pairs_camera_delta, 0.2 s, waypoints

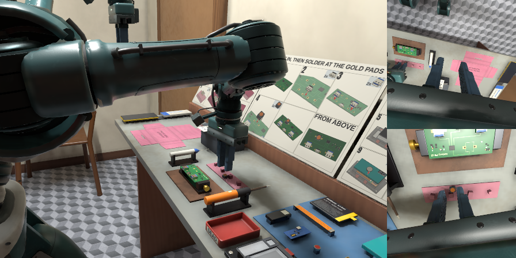R 84 94 796, -3 95 31, -54 -28 79, 20. L -195 -214 818, -2 95 32, -42 -30 86, 29. Base. Camera 388, 2 -95 -32

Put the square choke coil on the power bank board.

R: position x=+0 y=+10 z=+5 rotation rx=+0.0 ry=+0.1 rz=+0.0 grip=-4 | L: rotation rx=-0.1 ry=+0.0 rz=+0.0 | base forward=+0 left=+0 turn_left=+0.0
